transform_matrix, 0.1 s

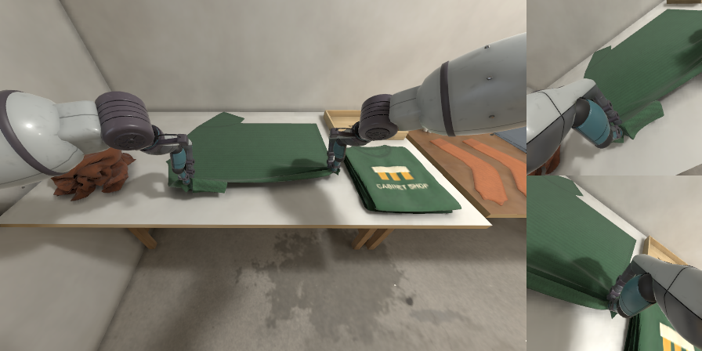R 738 -256 59, -11 0 -99, 99 0 -11, 0, tips 20 46 153, 30 62 155, 4 58 154. L 648 240 97, -11 0 -99, -99 0 11, 0, tips 22 -40 152, 30 -58 154, 6 -54 151. Base. Head 0 45. Camera 242 1 502, 71 0 -71, 0 -100 0
right matrix: -0.001 0.994 -0.107 0.738 1.000 0.001 -0.003 -0.256 -0.003 -0.107 -0.994 0.059; gripper: 0.000; thumb: 0.020 0.046 0.153; index: 0.030 0.062 0.155; middle: 0.004 0.058 0.154
left matrix: -0.003 -0.994 -0.107 0.648 -1.000 0.003 0.000 0.240 0.001 0.107 -0.994 0.097; gripper: 0.000; thumb: 0.022 -0.040 0.152; index: 0.030 -0.058 0.154; middle: 0.006 -0.054 0.151
base: 0.000 0.000 0.000
head: 0.000 0.785

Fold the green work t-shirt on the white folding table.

right matrix: -0.002 0.990 -0.141 0.745 1.000 0.002 -0.004 -0.258 -0.004 -0.141 -0.990 0.065; thumb: 0.026 0.083 0.137; index: 0.028 0.038 0.143; middle: 0.007 0.049 0.148
left matrix: -0.003 -0.990 -0.142 0.665 -1.000 0.003 -0.001 0.240 0.001 0.142 -0.990 0.113; thumb: 0.025 -0.072 0.140; index: 0.028 -0.038 0.143; middle: 0.007 -0.050 0.148
